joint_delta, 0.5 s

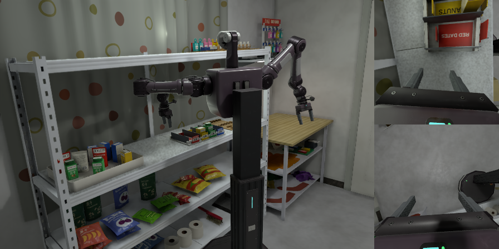R joints 9 137 -75 119 -38 14 78, 72 -591 126, -29 -9 -95, -20 98 -4, 110. L joints 101 78 -106 119 -71 -1 53, 434 302 144, 19 -14 -97, -96 -22 -15, 67. Torso joints 936. Base. Camera -1394 811 633, 91 -33 -26, -35 -94 -5

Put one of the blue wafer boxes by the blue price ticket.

R500500501500499500500500 L490613521485475490589500 B500500500
